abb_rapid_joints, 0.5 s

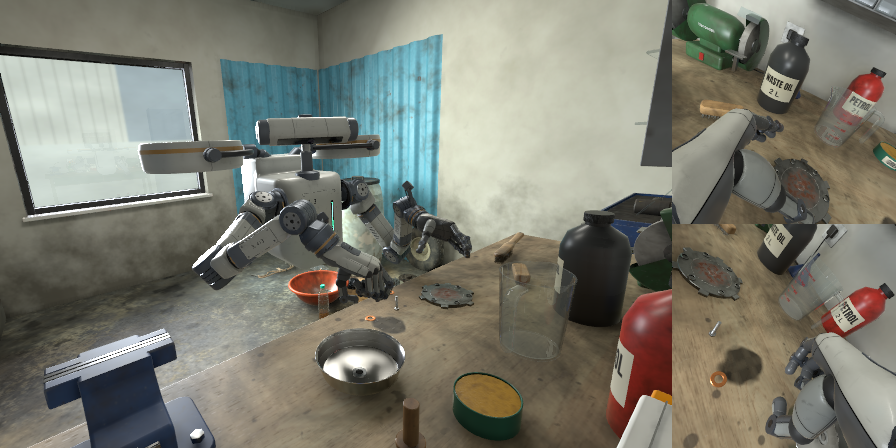R joints 57 51 -32 98 75 -77 -9, 517 -200 68, 13 5 -99, 76 64 13, 18, tips 17 24 107, 17 70 108, 7 44 74, -10 40 66, -21 39 59. L joints 18 26 -10 139 19 -79 87, 477 115 99, 54 -68 -50, -81 -58 -8, 96, tips 15 12 123, 21 -106 124, 4 -106 125, -13 -107 122, -28 -104 102. Torso joints 500. Camera 972 -635 393, -76 61 -24, 63 77 -4
T_ROB_R: MoveAbsJ [57.1,50.7,-32.4,97.7,75.1,-77.4,-9.0], vmax, fine, tool0;
T_ROB_R: g_MoveTo 17.6;
T_ROB_R: Set_thumb [17.3,23.9,106.8];
T_ROB_R: Set_index [17.4,69.5,107.5];
T_ROB_R: Set_middle [6.6,43.5,74.3];
T_ROB_R: Set_ring [-9.5,39.9,65.9];
T_ROB_R: Set_little [-21.0,39.3,59.5];
T_ROB_L: MoveAbsJ [18.5,26.4,-9.6,138.5,18.8,-78.9,86.9], vmax, fine, tool0;
T_ROB_L: g_MoveTo 96.0;
T_ROB_L: Set_thumb [15.0,12.0,123.1];
T_ROB_L: Set_index [21.1,-105.6,124.2];
T_ROB_L: Set_middle [4.0,-106.2,125.3];
T_ROB_L: Set_ring [-12.6,-106.9,121.5];
T_ROB_L: Set_little [-28.2,-104.4,102.2];
Set_torso [499.8];

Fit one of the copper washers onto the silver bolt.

T_ROB_R: MoveAbsJ [57.5,46.3,-35.2,95.8,83.0,-83.3,-21.5], vmax, fine, tool0;
T_ROB_R: g_MoveTo 17.9;
T_ROB_R: Set_thumb [17.2,23.3,106.7];
T_ROB_R: Set_middle [6.6,43.5,74.0];
T_ROB_R: Set_ring [-9.6,39.8,65.9];
T_ROB_R: Set_little [-20.7,39.3,59.5];
